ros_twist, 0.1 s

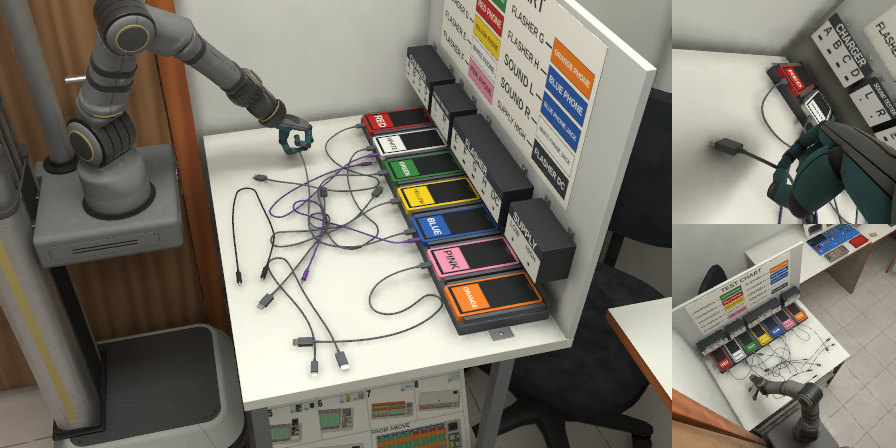R 452 72 846, 1 -9 -100, 99 12 0, 0, tips 15 33 91, 16 44 92, 6 38 53. Base. Camera 253 -1234 1760, 16 74 -65, 97 -22 -1

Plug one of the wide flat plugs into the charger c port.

twist: {linear: {x: -0.022, y: 0.015, z: -0.089}, angular: {x: 0.52, y: 0.08, z: 0.19}}
gripper: {position: 0.000}
thumb: {thumb_x: 0.000, thumb_y: 0.000, thumb_z: 0.000}
index: {index_x: 0.000, index_y: 0.000, index_z: 0.000}
middle: {middle_x: 0.000, middle_y: 0.000, middle_z: 0.000}
cmd_vel: {linear: {x: 0.000, y: 0.000}, angular: {z: 0.00}}
